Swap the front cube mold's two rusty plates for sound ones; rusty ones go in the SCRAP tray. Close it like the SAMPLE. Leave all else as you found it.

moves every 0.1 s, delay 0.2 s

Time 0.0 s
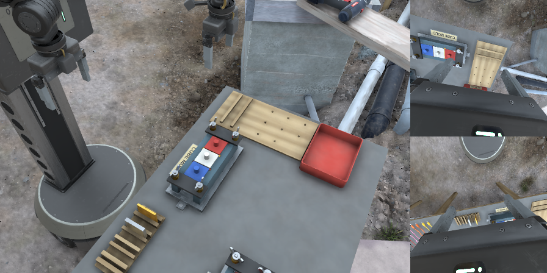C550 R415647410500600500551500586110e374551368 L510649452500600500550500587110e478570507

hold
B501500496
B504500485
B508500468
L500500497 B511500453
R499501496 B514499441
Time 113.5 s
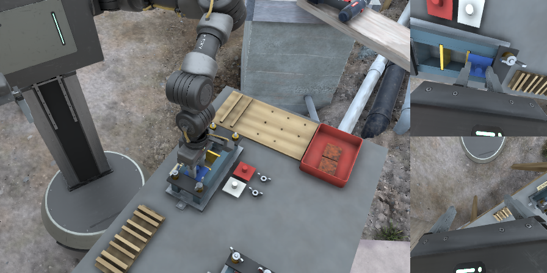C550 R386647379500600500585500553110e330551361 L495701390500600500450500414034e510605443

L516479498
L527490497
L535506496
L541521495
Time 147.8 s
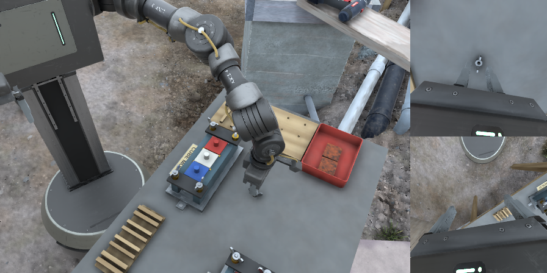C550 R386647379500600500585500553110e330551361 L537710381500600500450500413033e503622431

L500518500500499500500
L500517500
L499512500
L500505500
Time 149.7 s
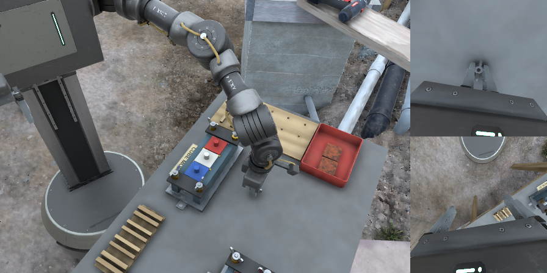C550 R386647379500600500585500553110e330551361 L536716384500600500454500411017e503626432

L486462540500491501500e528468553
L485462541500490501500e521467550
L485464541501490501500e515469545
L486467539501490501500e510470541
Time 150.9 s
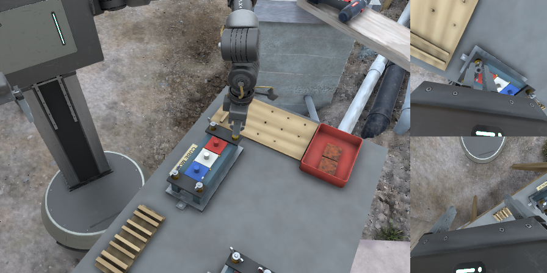C550 R386647379500600500585500553110e330551361 L524692419500600500482500402017e523603477

hold
hold
hold
hold
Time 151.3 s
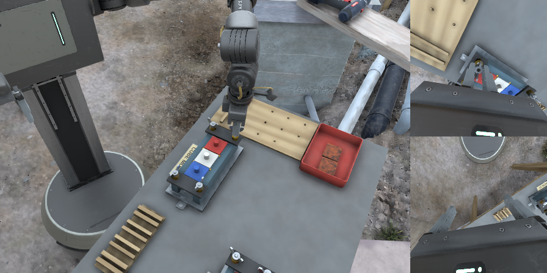C550 R386647379500600500585500553110e330551361 L523692420500600500482500402017e523604477

L500501500
L500502500
L500504500
L500505500
L500505500
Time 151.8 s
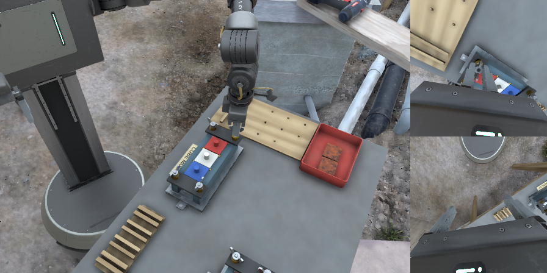C550 R386647379500600500585500553110e330551361 L523693420500600500482500402017e523604477

L500505500
L500505500
L500505500
L500503500500507500500
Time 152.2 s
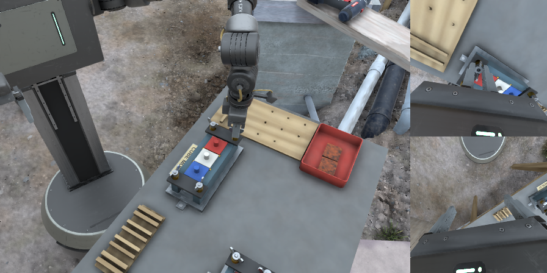C550 R386647379500600500585500553110e330551361 L523695419500600500482500402017e523605477

L500502500500518500500
L500501500500526500500
L500501500500530500500e499495498
L500501500500525500539
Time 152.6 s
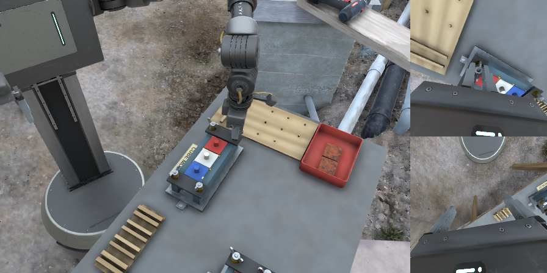C550 R386647379500600500585500553110e330551361 L523696419500600500472500404017e523606476

hold
hold
hold
L500500500500500500500
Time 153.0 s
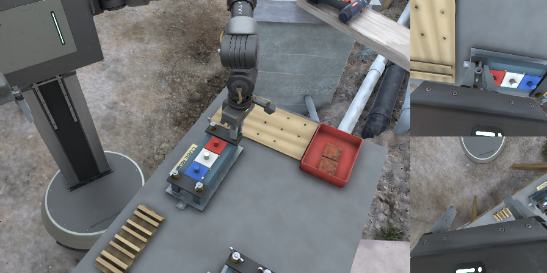C550 R386647379500600500585500553110e330551361 L523696419500600500444500417024e523604476

hold
hold
hold
L498493493
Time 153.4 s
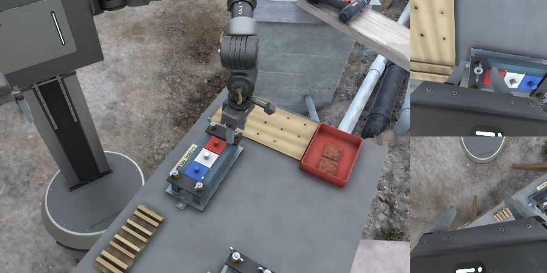C550 R386647379500600500585500553110e330551361 L523696419500600500443500417056e523605476

L497488485
L500489478
L503495477
L500499479
L493501483
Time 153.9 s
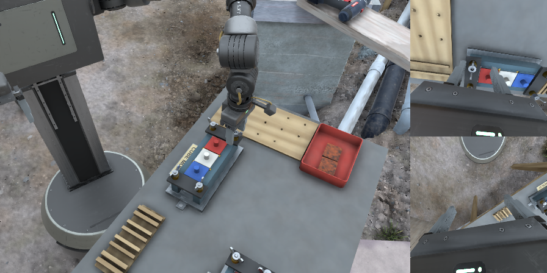C550 R386647379500600500585500553110e330551361 L523693415500600500444500417056e522603472

L480500491
L470500503
L472499517
L483500528
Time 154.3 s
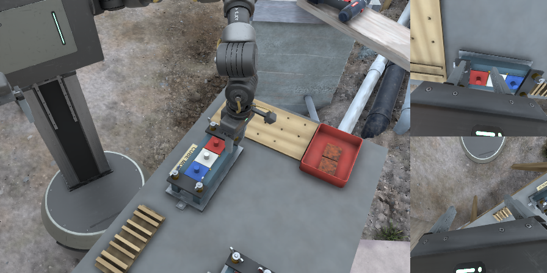C550 R386647379500600500585500553110e330551361 L521693408500600501444500417056e520603465

L504500528e506498526
L521500518
L531501500
L531501484
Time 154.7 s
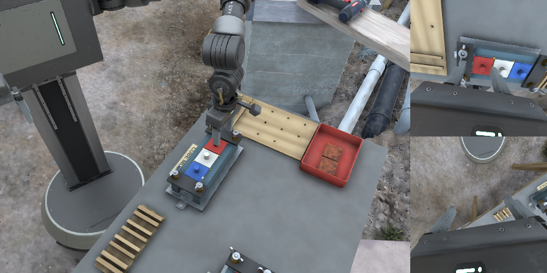C550 R385647379500600500585500553110e330551361 L513693415500600500443500418055e522603473

L517501473
L500500471
L480500482
L469499496
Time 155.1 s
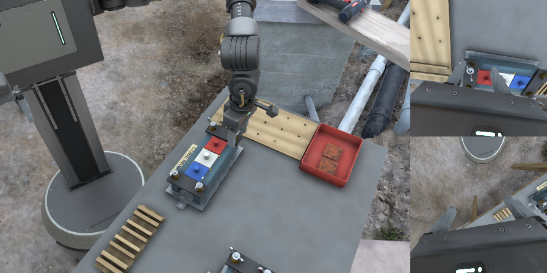C550 R386647379500600500585500553110e330551361 L524693413499600500444500417056e521603469

L469500514
L480500526
L500500529
L517500522
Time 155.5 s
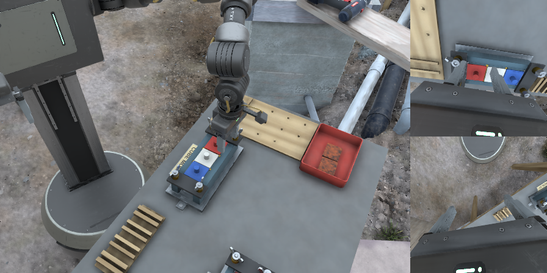C550 R386647379500600500585500553110e330551361 L515693410500600500443500418056e520603466

L529501505e501498506
L531501489
L522500476
L505500470
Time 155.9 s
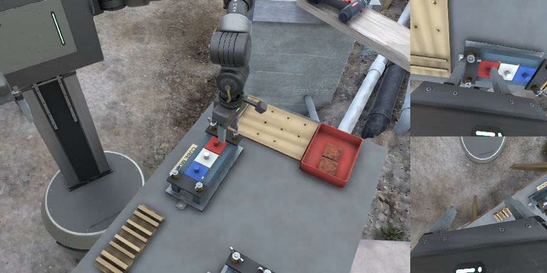C550 R386647379500600500585500553110e330551361 L518694417499600500443499418055e522604474

L485501478
L472500491
L469500511
L476500524
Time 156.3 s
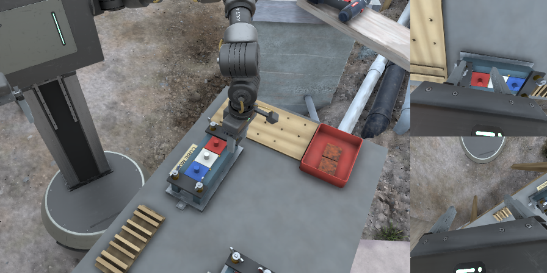C550 R386647379500600500585500553110e330551361 L522694408500600501444500417056e520603465

L494500529
L512500524
L527500509
L532501494e498498493
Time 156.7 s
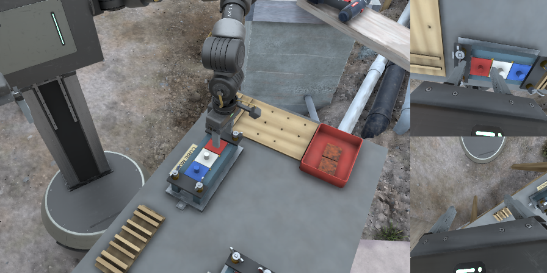C550 R386647379500600500585500553110e330551361 L513694415500600500443500418055e522604471

L525501479
L511500471
L490500475
L475500487
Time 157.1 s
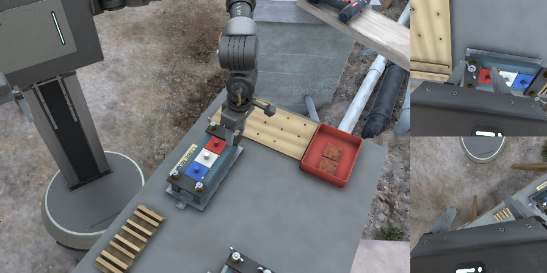C550 R386647379500600500585500553110e330551361 L522694416499600500444500417056e522604471

L468500505
L473500521
L489500528
L506500527
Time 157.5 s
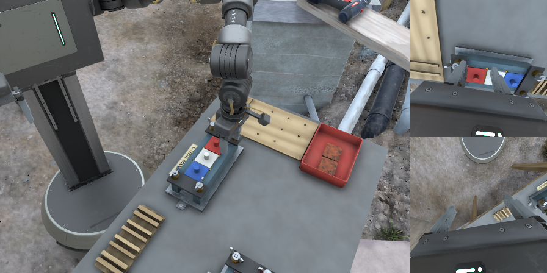C550 R386647379500600500585500553110e330551361 L517694409500600500443500418056e520604465

L520500514
L524500503
L521500494
L514500491
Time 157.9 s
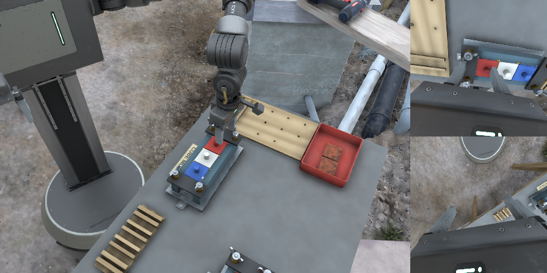C550 R386647379500600500585500553110e330551361 L516694417500600500443500418055e523604474

L507500493
L503500496
hold
hold
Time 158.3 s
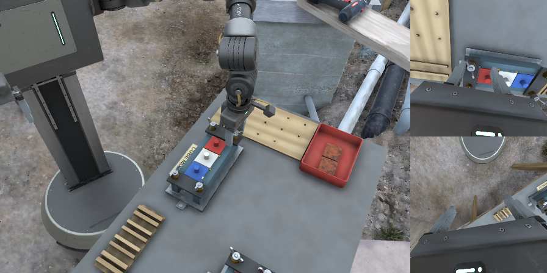C550 R386647379500600500585500553110e330551361 L522694415499600501444500417056e522605472

hold
L501501506
L502502512
L503504513e502499511
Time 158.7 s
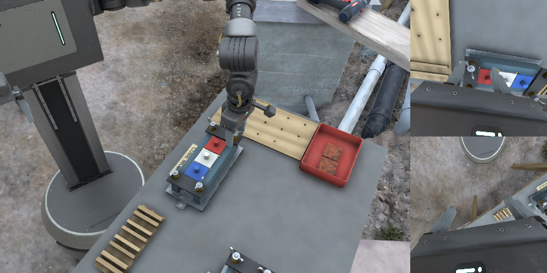C550 R386647379500600500585500553110e330551361 L522694415500600501444500417056e522605472

L502505508
L500506504
L500506502
L500504501
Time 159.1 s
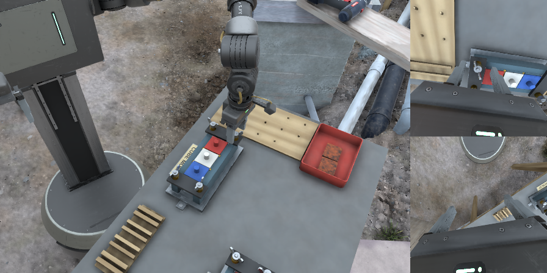C550 R386647379500600500585500553110e330551361 L523696419500600500444500417056e523605475

hold
hold
L500500500500500500460
L500500500500500500460
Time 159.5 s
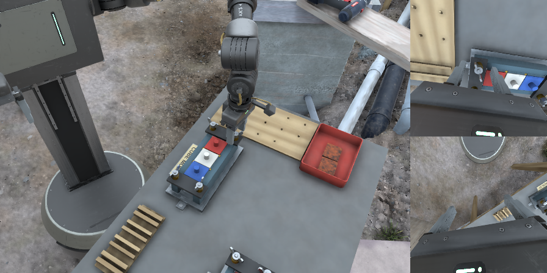C550 R386647379500600500585500553110e330551361 L523697419500600500444500417056e523606476

L500500500500500500460
hold
L500500500500500500460
L500500500500500500473
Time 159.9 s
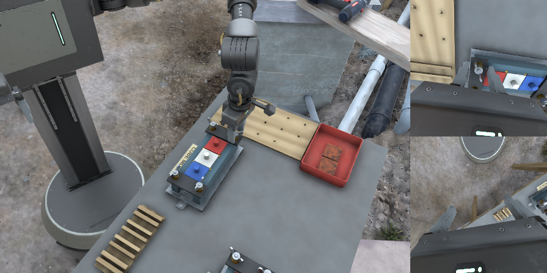C550 R386647379500600500585500553110e330551361 L523697419500600500444500417034e523606476

hold
hold
L500500501500505500500
L500500501500512500500
L500500501500518500500
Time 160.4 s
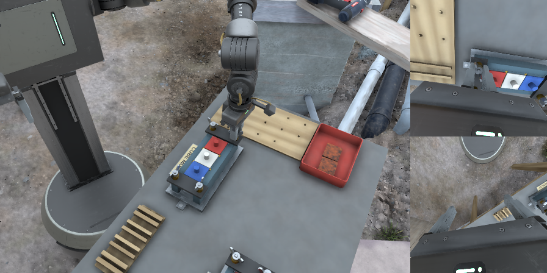C550 R386647379500600500585500553110e330551361 L523697419500600500444500417016e523606476

L500500501500520500500
L500500501500521500500
L500500501500521500500
L500500501500521500500
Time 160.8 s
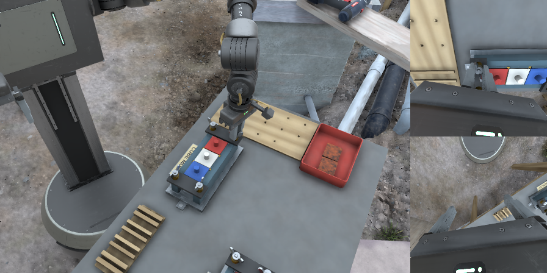C550 R386647379500600500585500553110e330551361 L523697419500600500428500430016e523605476

L500500501500521500500
L500500501500521500500
L500500501500522499500
L500500501500519499500
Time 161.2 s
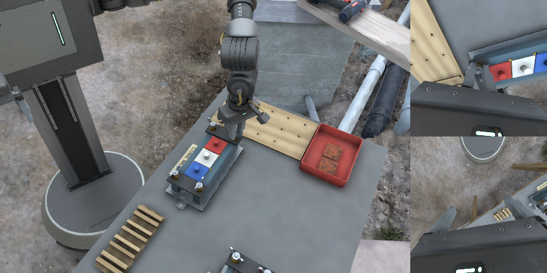C550 R386647379500600500585500553110e330551361 L523697419499600500412500452016e523605476

L500500501500515499500e499495499
L500500501500511500500
L500500501500509500500
L500500501500509500500
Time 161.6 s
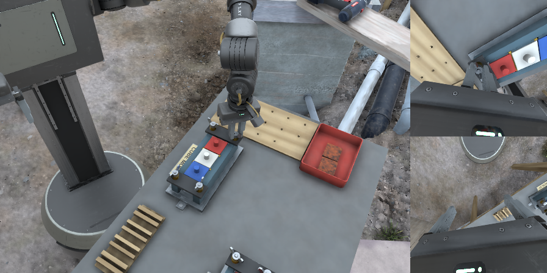C550 R386647379500600500585500553110e330551361 L523697419500600500404500473017e523604475

L500500500500499500500
hold
hold
hold
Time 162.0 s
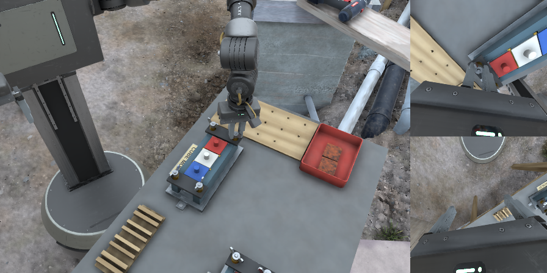C550 R386647379500600500585500553110e330551361 L523697419500600500402500479017e523603475

hold
L500500500500500500520
hold
hold
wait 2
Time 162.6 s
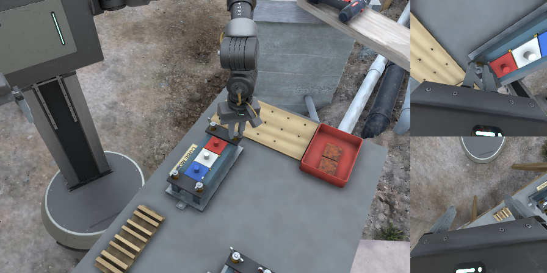C550 R386647379500600500585500553110e330551361 L523697419500600500403500477023e523603475

hold
L500495500
L500489500
L500479500
L500472501500500500540
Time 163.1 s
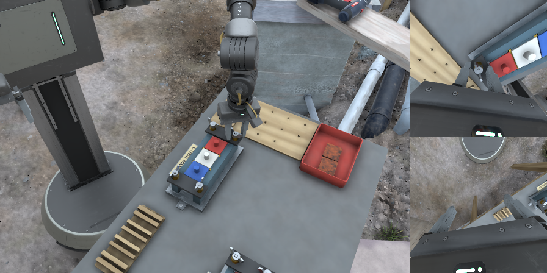C550 R386647379500600500585500553110e330551361 L523697419500600500403500477036e523603475

L500465501500500500540
L500462501500500500540
L500460500500500500540e493474504
L500459500500500500540e490468502
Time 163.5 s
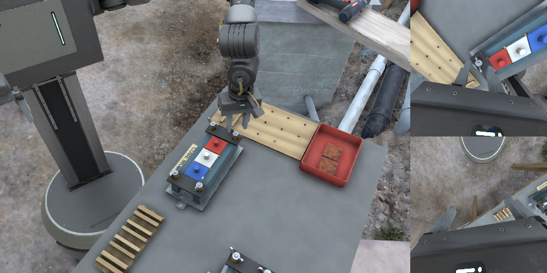C550 R386647379500600500585500553110e330551361 L523687419500600500403500477045e522598477

L500460500501500500536e490471501
L500464500e491477501
L500473500e493483501
L500483500e494486501
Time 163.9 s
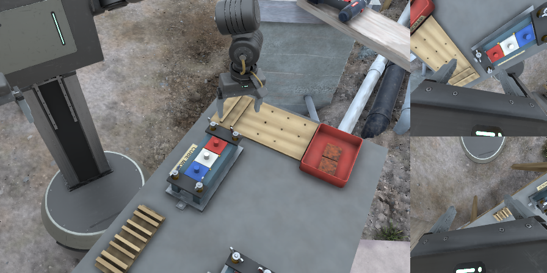C550 R386647379500600500585500553110e330551361 L523671420500600500403500477102e519587479

L500492501
hold
hold
hold
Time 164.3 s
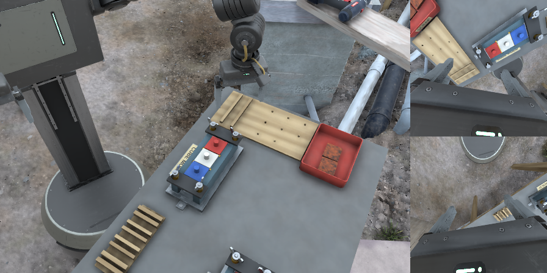C550 R386647379500600500585500553110e330551361 L523663420500600500403500477110e516582479

hold
hold
hold
hold
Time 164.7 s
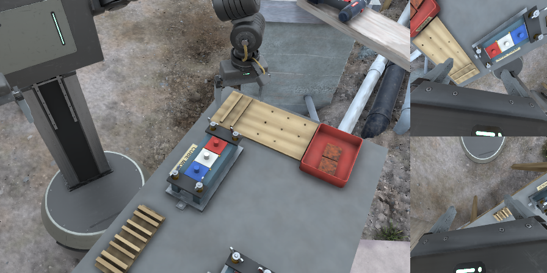C550 R386647379500600500585500553110e330551361 L523663420500600500403500477110e516582479

hold
hold
hold
hold
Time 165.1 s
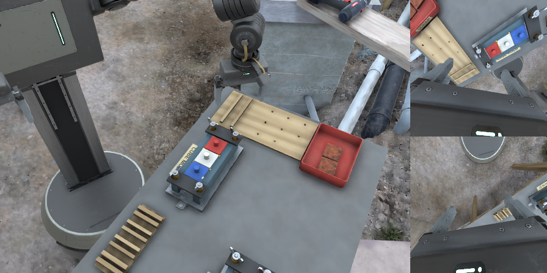C550 R386647379500600500585500553110e330551361 L523663420500600500403500477110e516582479

done
